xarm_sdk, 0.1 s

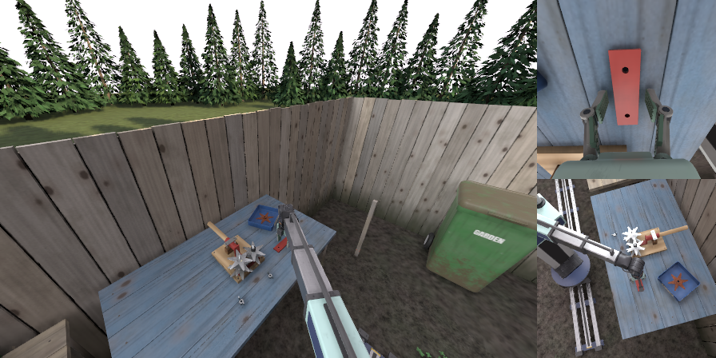R 777 285 18, 0 0 -100, -49 -87 0, 59. Base. Camera 43 192 840, 85 21 -48, 24 -97 0
arm.set_servo_cartesian([777.1, 285.1, 18.1, -180.0, 0.1, -29.1])
arm.set_gripper_position(518)
base.move(0.0, 0.0, 0.0)

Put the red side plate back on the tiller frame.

arm.set_servo_cartesian([777.1, 285.1, 15.5, -179.9, 0.0, -29.1])
base.move(-0.1, 0.1, 0.0)
